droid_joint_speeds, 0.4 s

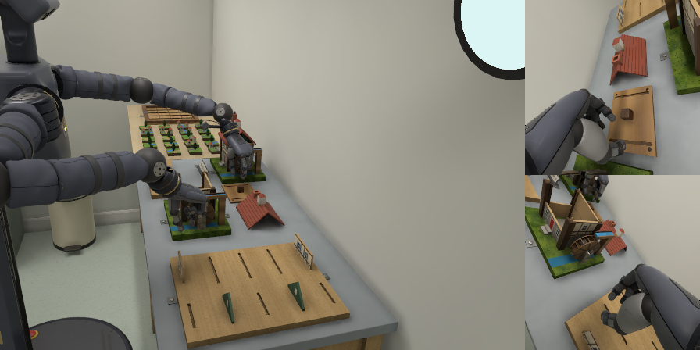R joints 96 104 -108 132 79 -43 4, 385 -358 969, 4 2 -100, 90 43 4, 9, tips 15 29 124, 15 64 125, 6 44 74, -10 40 66, -22 39 59. L joints 80 18 -91 55 107 -50 -38, 668 36 912, 0 0 -100, -41 91 0, 20, tips 15 -22 124, 16 -72 126, 7 -44 74, -10 -40 66, -21 -39 59. Torso joints 714. Base. Camera 163 -1264 1499, 39 84 -39, 92 -39 6

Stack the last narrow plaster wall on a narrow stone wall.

[0.18, 0.36, -0.37, 0.24, -1.21, -0.27, 1.55, 0.90, 0.000, 0.000, 0.000, 0.000, 0.000, 0.000, 0.000, 0.000, 0.000, 0.000, 0.000, 0.000, 0.000, 0.000, 0.000, 0.00, 0.00, 0.00, 0.00, 0.00, 0.00, 0.00, 0.79, 0.000, 0.000, 0.000, 0.000, 0.000, 0.000, 0.000, 0.000, 0.000, 0.000, 0.000, 0.000, 0.000, 0.000, 0.000, 0.001, 0.000, 0.000, 0.000]
